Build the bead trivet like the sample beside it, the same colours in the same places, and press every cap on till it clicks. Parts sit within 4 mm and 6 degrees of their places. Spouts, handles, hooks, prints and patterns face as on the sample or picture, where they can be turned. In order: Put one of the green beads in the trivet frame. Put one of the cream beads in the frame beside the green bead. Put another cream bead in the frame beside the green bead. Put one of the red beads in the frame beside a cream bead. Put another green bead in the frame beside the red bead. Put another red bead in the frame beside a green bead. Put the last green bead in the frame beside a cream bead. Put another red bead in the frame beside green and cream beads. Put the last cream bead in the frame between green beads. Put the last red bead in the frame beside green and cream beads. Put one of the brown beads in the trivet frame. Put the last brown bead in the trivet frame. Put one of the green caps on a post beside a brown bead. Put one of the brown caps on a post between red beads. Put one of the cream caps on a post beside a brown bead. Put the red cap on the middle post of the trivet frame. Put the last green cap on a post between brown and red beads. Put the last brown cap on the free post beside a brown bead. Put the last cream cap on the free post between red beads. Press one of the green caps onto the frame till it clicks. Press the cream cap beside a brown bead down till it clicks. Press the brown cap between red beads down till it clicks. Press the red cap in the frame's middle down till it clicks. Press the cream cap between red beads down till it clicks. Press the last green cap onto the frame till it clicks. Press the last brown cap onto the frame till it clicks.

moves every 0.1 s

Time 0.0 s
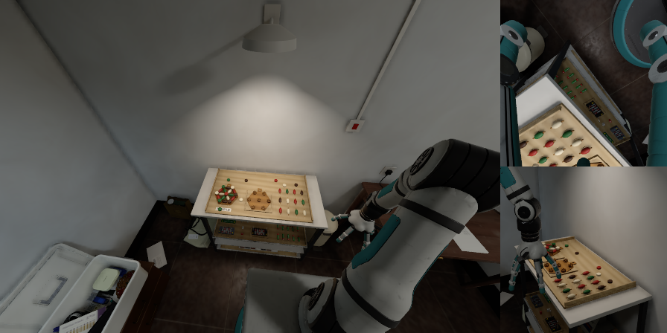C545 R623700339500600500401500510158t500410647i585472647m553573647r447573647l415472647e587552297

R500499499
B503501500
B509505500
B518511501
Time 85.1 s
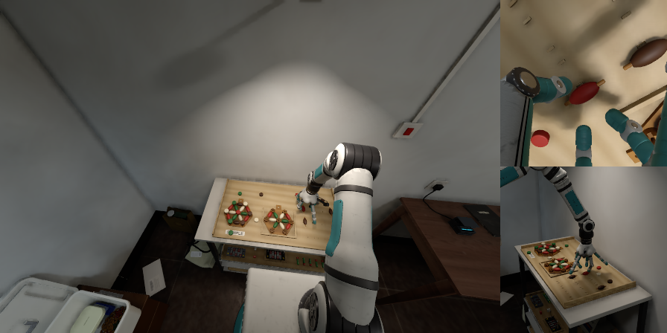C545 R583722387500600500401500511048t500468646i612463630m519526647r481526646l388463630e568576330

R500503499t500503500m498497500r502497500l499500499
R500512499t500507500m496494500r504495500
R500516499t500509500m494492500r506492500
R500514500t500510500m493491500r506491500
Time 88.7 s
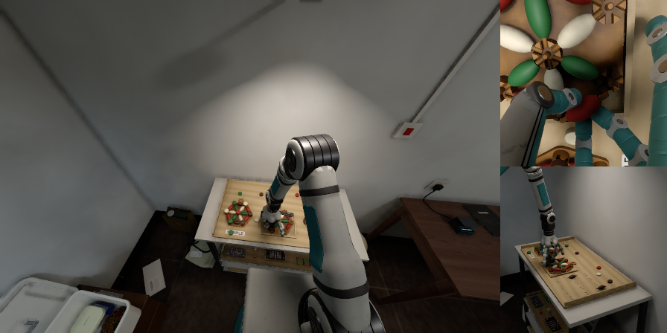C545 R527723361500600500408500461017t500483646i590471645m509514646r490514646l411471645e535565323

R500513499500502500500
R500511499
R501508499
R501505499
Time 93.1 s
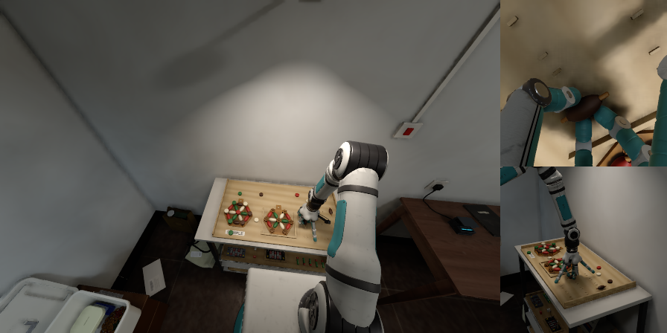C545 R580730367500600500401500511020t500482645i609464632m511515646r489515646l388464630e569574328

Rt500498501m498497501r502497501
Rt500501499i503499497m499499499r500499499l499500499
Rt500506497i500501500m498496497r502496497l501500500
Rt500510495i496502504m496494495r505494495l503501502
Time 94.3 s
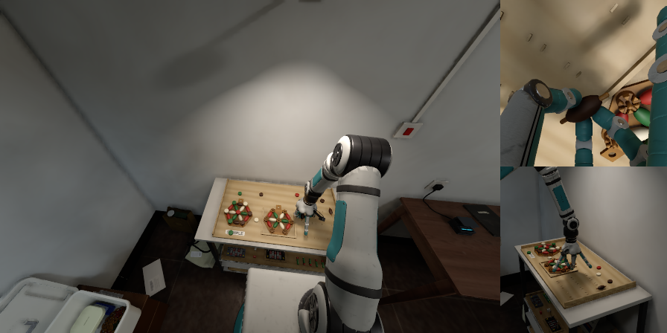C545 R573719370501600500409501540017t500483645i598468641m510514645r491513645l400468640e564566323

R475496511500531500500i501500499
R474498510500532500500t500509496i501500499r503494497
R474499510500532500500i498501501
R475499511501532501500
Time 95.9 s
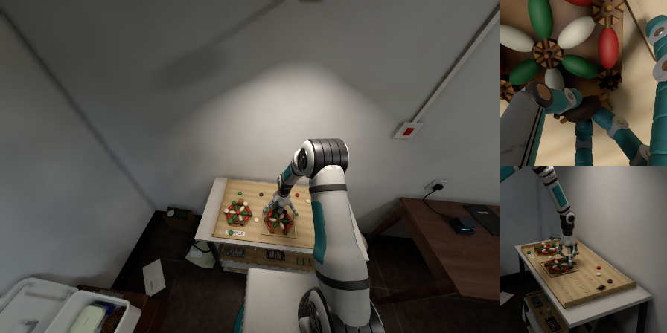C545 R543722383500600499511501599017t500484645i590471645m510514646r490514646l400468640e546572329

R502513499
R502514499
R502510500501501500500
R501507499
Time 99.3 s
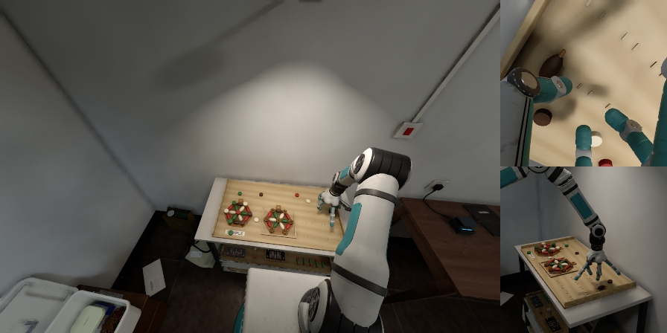C545 R611719383499600500407499536048t500468647i612464630m519526647r481526647l388463629e584578324

R531507499500482499500
R521507499500488499500
R510503499500493500500
R503500499
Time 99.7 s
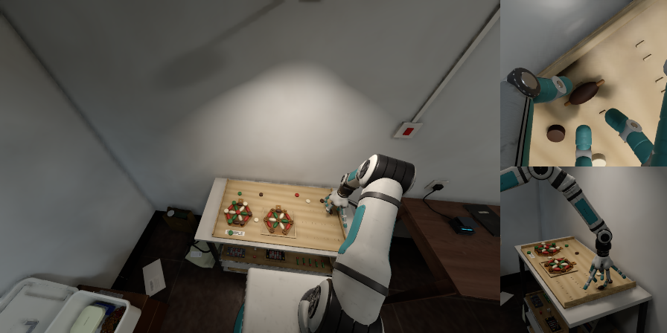C545 R623722383499600500401499511048t500468647i613463629m519526647r481526647l388463629e590583324

hold
hold
hold
hold
R498499500
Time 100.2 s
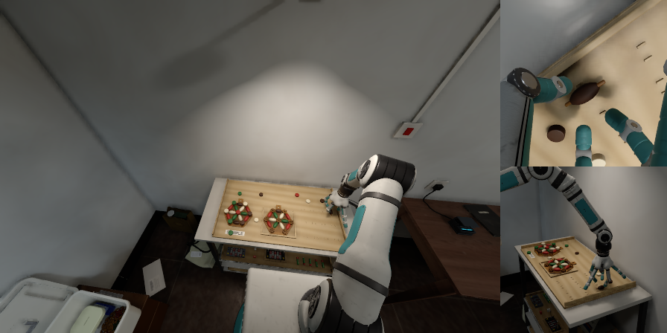C545 R624722383499600500401499511048t500468647i613463629m519526647r481526647l388463629e590583324

hold
hold
hold
R500507499t500504500m498497500r503496500
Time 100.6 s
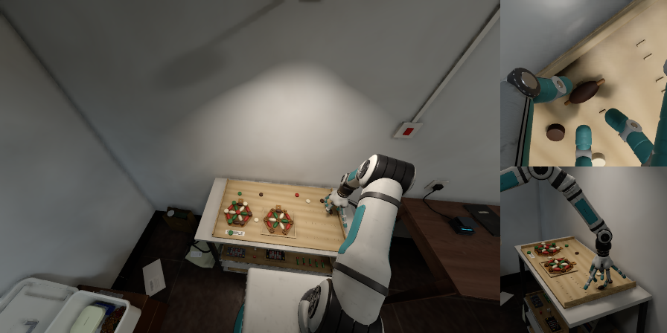C545 R623722383499600500401499511047t500468647i613463629m519526647r481526647l388463629e590583324

R500516499500500499500t500507500m496494500r505494500
R500517498t500510500m494491500r506491500
R499513499t500511500m493490500r507491500
R499508499t500508500m493491500r504495500
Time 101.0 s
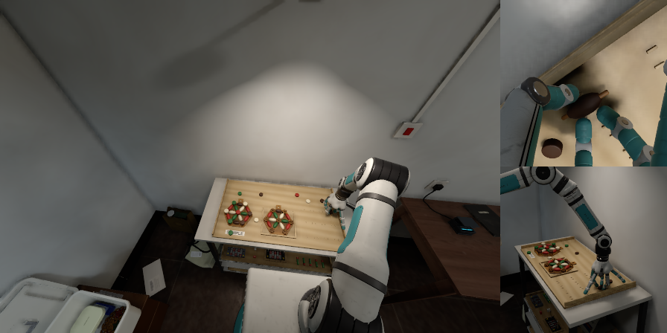C545 R623729383500600500401500511028t500478647i613463629m513518647r487518647l388463629e590588326

R499504499t500506499m496495499r504495499
Ri499500501
R500500499t500506497i498501502m497496497r504494497l502501502
Rt500510495i495502505m495493495r505492495l505502504
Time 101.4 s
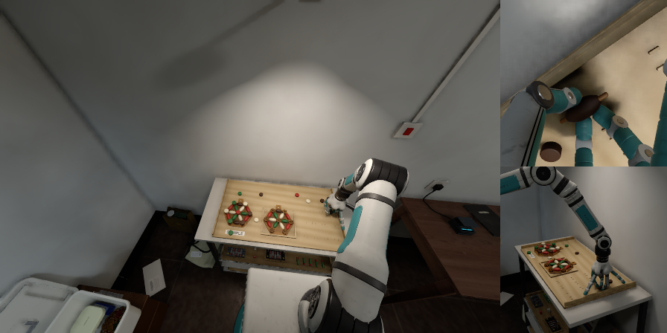C545 R623730383500600500401500511019t500483647i613463629m510514647r490514647l388463629e590589327

Rt500508496i493502506m496494496r504494496l506502505
R500499499t500507496i493502506l506502505
Ri493502505m497495497l506502505
R500495499i494502505l506502505
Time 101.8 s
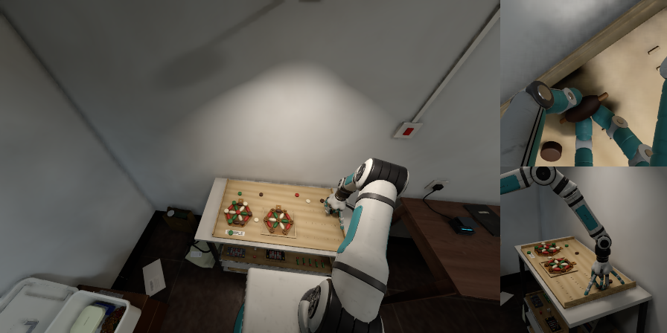C545 R623730383501600500401501511017t500483646i607466635m510513646r490514646l393466634e591589327

R500486499t500508496i494502505m497494497r504494497l506502505
R496479498500498500500t500507496i494502504m497495497r503495497l506502504
R488477495500494500500i496501503l507502504
R477480491500488500500i497500502l507502504
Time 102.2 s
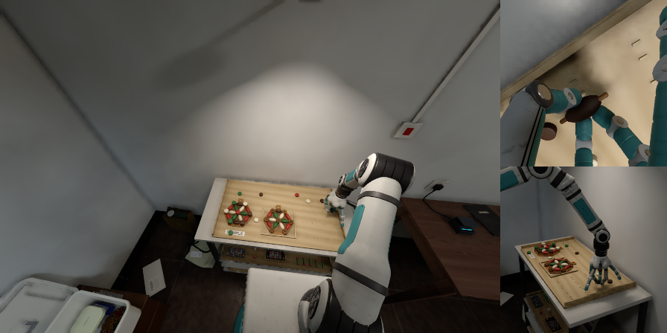C545 R620722382501600500400501505017t500483646i600468640m510513646r490514646l402468640e588582325

R466485487500482500500i496501502l507502504
R457490484500478500500i499500500l506502503
R452494482500474500500i500500499l506502503
R449497480500472500500t500508496i497501502m497494497r504494497l505501503
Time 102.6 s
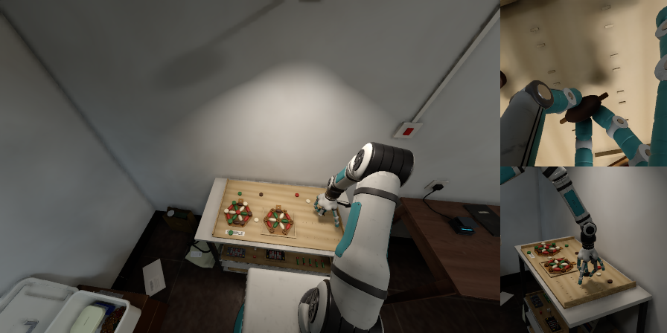C545 R601718375501600500405501470017t500483646i598468641m510513646r490514646l409471644e580571323

R448499480500472501500t500509495i494502503m496493496r505493496
R448499480500472501500t500510495r505492496
R448499480500472501500
R448499480500473500500i497501502
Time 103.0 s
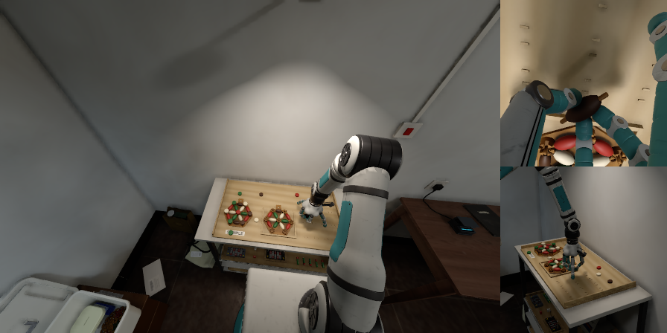C545 R578718366500600501426501433017t500483646i592470644m510513646r491514646l411471645e568565322

R448500480500473500500i497501501r505492495
R449500480500472501500
R449500480499472501500
R451501481500473501500
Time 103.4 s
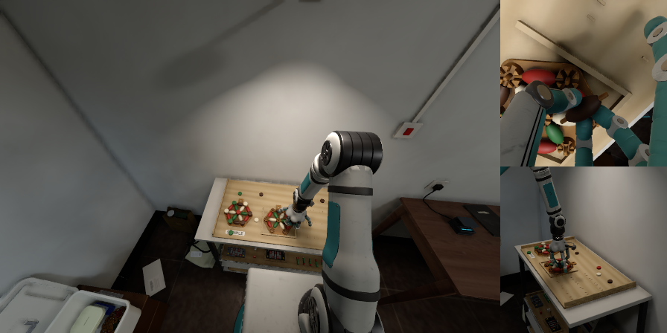C545 R556718358500600500460501408017t500483646i589471645m510513646r491514646l411471645e555561321

R454504482500475501500
R462506484500479500500
R472506488500485500500
R483504492500491501500t500509496m497494497r504493497
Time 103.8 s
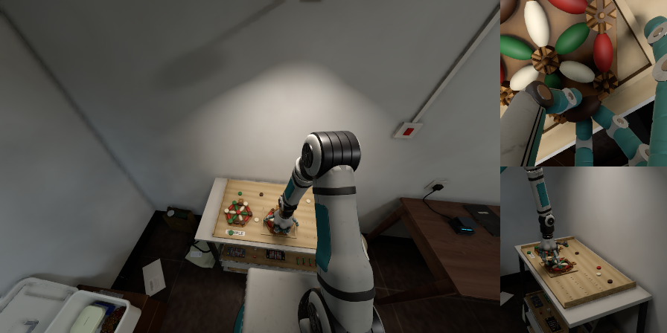C545 R541721352501600501487501401017t500483646i589471645m510513646r491514646l411471645e544561321

R493502496500496501500t500507497m498495498r503495497
hold
hold
hold
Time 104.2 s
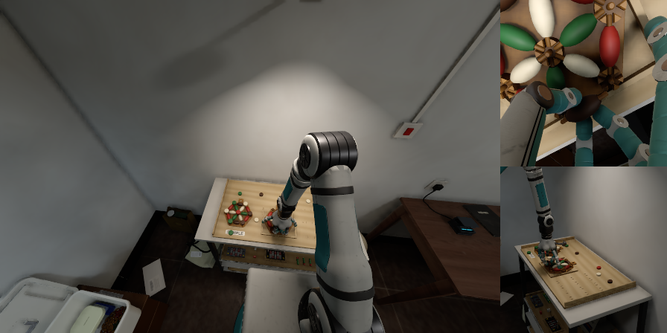C545 R540721352500600501489501401018t500483646i589471645m511513647r491514646l411471645e543561321

hold
hold
R502499499
hold
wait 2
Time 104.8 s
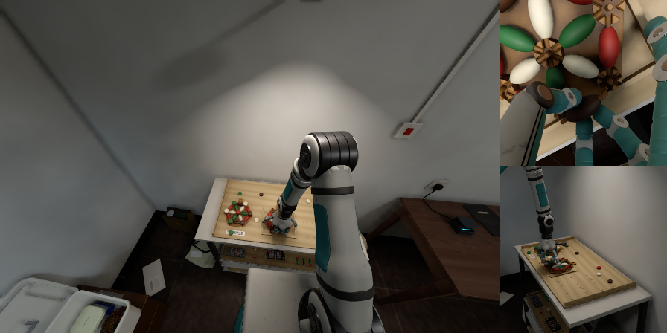C545 R540721352500600501489501401018t500483646i589471645m511513647r491514646l411471645e543561321

R501506499500503500500
R500513499500505500500
R500514499500504500500
R501511499500503500500
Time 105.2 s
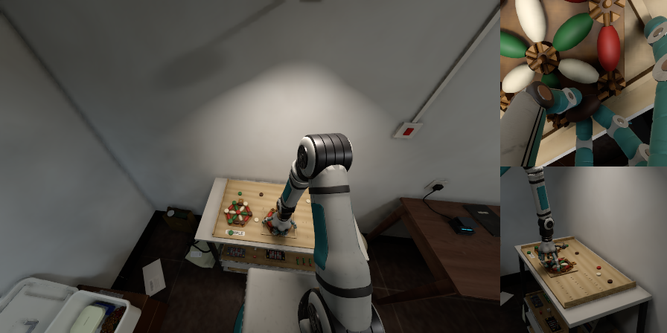C545 R540726351500600500484500401018t500483646i589471645m511513647r491514646l411471645e543565324

R501507499
R501504498
Rt501508496r502494497
R501500499
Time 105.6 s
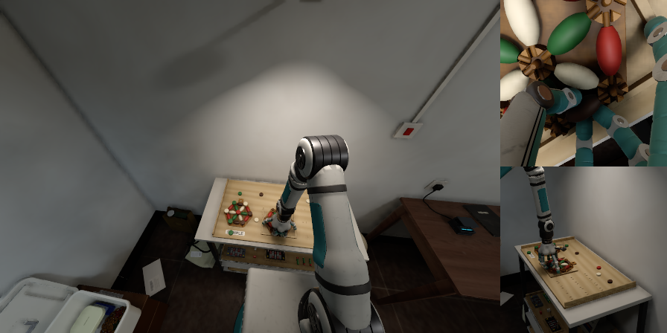C545 R540728351500600500483500401018t500483646i589471645m511513647r491514646l411471645e542567326

hold
hold
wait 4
R500500499t501506497m498497498r501496498
Rt500502499m499499499r500499499
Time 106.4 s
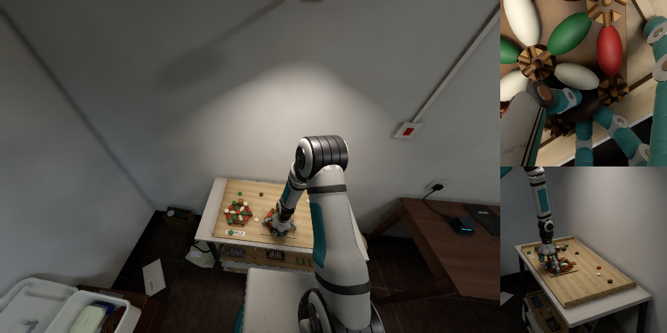C545 R540729351500600500483500401018t500483646i589471645m510513647r490514646l411471645e542567326

Rt500499500m501500500r500501500
R501497499m501500500
R501490499t500499500m501501500r499500500
R501481499t500499500r499501500
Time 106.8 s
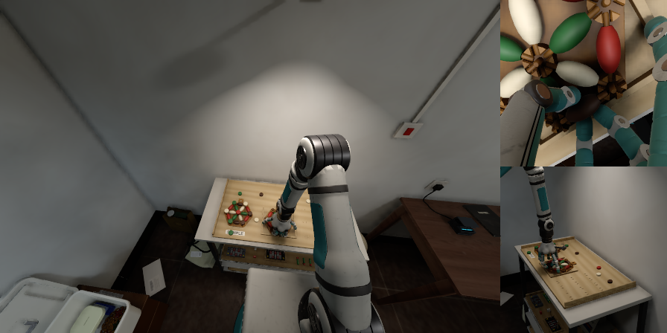C545 R540726351500600500483500401021t500481647i589471645m512514647r490515647l411471645e543566325

R501476499t500497500i502499499m502503500r497503500l498500499
R501476499t500497500m502503500
R501485499i510497495l489497494
Ri513496492m501502500l487496492
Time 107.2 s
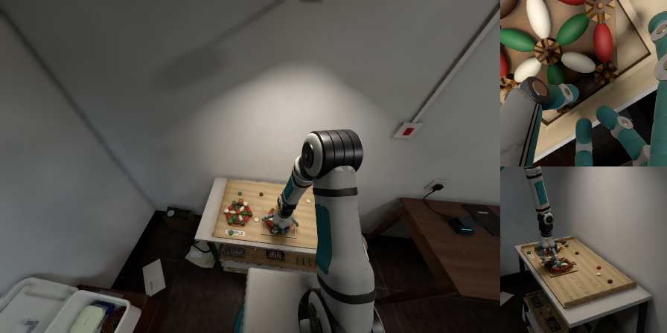C545 R540718351500600500483500401027t500478647i595469642m513517647r487518647l405469642e543559319

Ri513496492m500501500l485495490
Ri511496492l488496491
Ri508497494l490497493
Ri507498495l493498494
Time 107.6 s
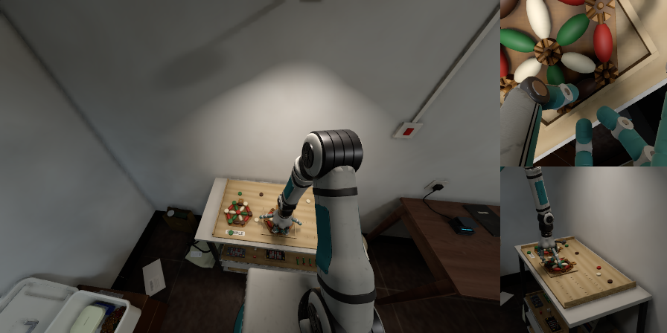C545 R540718351500600500483500401028t500478647i608465633m513518647r487518647l390465632e543559319

Ri505499496
Ri504499497l498499498
hold
Rt500495502i500500499m502504502r497504502l501500501
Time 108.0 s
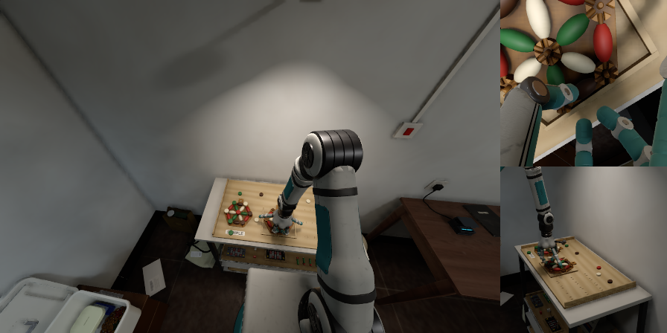C545 R540718351500600500483500401028t500478647i611464631m513518647r487518647l387464629e543559319

Rt500478506i493502505m513518506r487518506l508502507
Rt500456505i484505511m527537505r473537505l518506513
Rt500445499i480507512m534547499r466546499l523507515
Rt500455494i484505508m528538494r472538494l519506511
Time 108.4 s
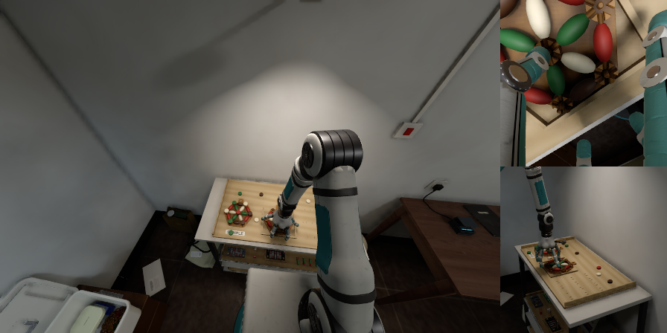C545 R540718351500600500483500401128t500427652i590471646m542558652r458558652l406469643e543559319

Ri492503503
Ri499500499
Ri503499497
hold
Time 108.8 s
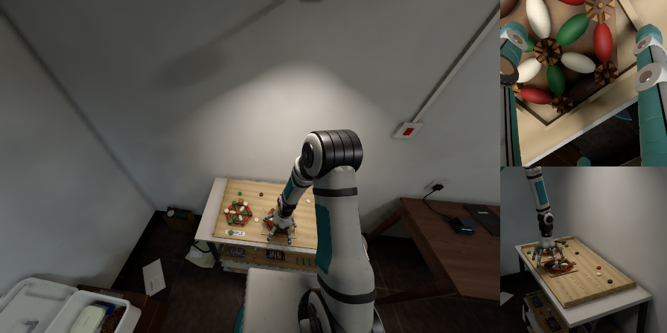C545 R540718351500600500483500401158t500411647i582473650m553572647r448572647l413472646e543559319

Rt500501500i503499497l501501500
R497498499t500507500i499500498m498497500r502497500l505502500
R491497499500501500500t500510500i494502499m496494500r504494500l507502500
R483496499500503500500t500511500i491503500m494492500r506492500l509503500
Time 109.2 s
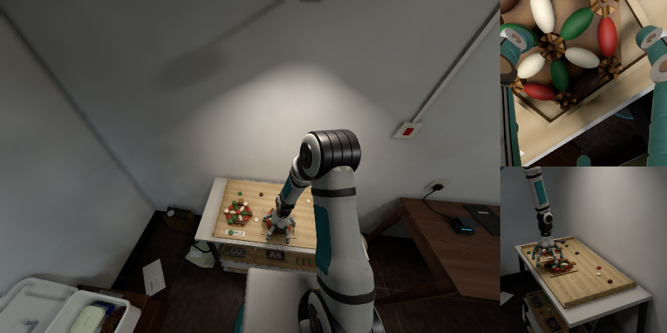C545 R538718351500600500482500402153t500417647i581474647m551569647r450569647l419474647e542559319

R475497499500505500500t500509500i491503500m494492500r506492500l509503500
R470498498500506501500i491503500m494492500r506492500l510503500
R466499498500506501500t500504499i491503499m494492499r506492499l510503499
R465499498500506500500t500504499i491503499m493492499r506491499l510503499
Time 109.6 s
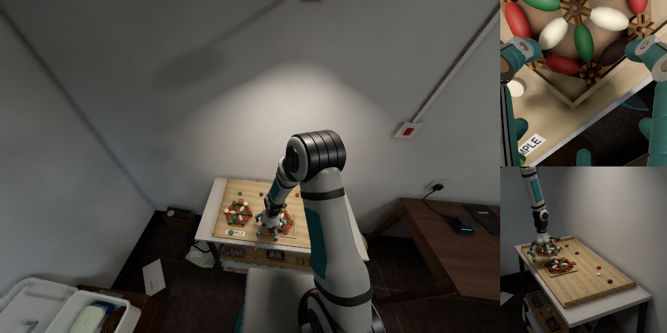C545 R523717351500600500473500404127t500427647i568478647m542557647r458558647l433478647e534559317

R464499498500506500500t500505500i490503500m493491500r506491500l510503500
R464499498500506501500t500507500i490503500m494491500r506491500l510503500
R464499499500506501500t500508500i489503500m494491500r507491500l511504500
R464499499500507500500t500508500i489504500m493491500r507491500l511504500
